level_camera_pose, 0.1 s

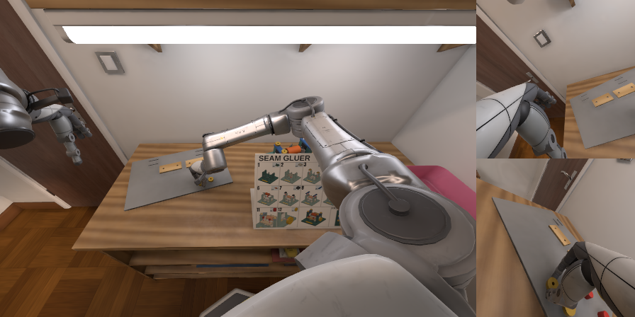R -178 623 475, -2 100 1, -75 -2 66, 10, tips 15 30 135, 17 65 135, 7 48 73, -11 45 63. L -421 288 342, 0 100 0, 50 0 -86, 104, tips 9 10 133, 25 -112 135, 6 -113 135, -11 -113 131. Base. Head -30 44. Camera 649, 0 70 71, 100 0 0
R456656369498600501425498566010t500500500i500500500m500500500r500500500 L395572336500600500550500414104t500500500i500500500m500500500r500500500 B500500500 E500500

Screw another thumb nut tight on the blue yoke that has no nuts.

R455655369498600501425497566000t501517496i502486495m500500497r500501498
